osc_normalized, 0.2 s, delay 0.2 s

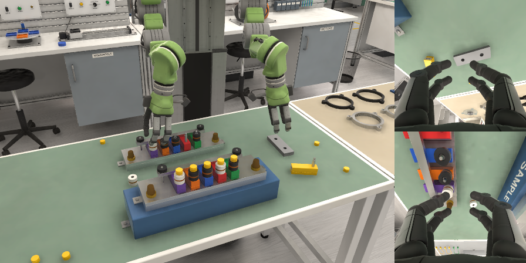R 484 -238 119, 5 -22 -97, 98 21 0, 38, tips 19 -27 147, 18 27 147, -18 27 147, -18 -27 147. L 479 178 114, 5 21 -98, -98 20 0, 34, tips 18 25 147, 18 -25 147, -18 -24 147, -18 25 147. Base. Camera 1384 -276 680, -84 16 -52, 19 98 0

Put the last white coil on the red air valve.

[0.157, -0.202, -0.026, -0.001, -0.004, 0.031, 0.40, 0.000, 0.000, 0.000, 0.000, 0.000, 0.000, 0.000, 0.000, 0.000, 0.000, 0.000, 0.000, 0.000, 0.000, 0.000, 0.000, 0.000, 0.000, 0.46, 0.000, 0.000, 0.000, 0.000, 0.000, 0.000, 0.000, 0.000, 0.000, 0.000, 0.000, 0.000, 0.000, 0.000, 0.000]
